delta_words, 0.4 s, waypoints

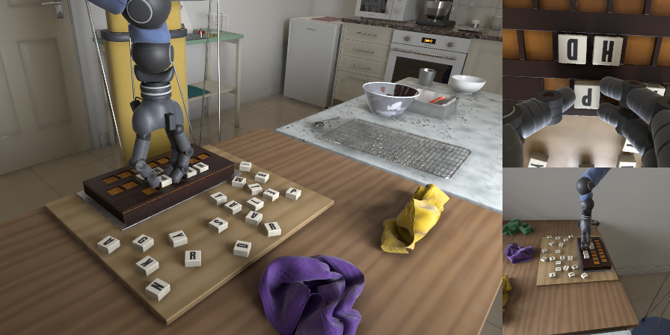R -179 405 728, 1 100 -1, 68 0 73, 24, tips 0 -23 177, 15 23 178, -15 23 178. Base. Camera 475, 2 46 89, 100 -4 0

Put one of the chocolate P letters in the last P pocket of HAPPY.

R away 1 open 6t500496500i500503500m500503500 B500500500
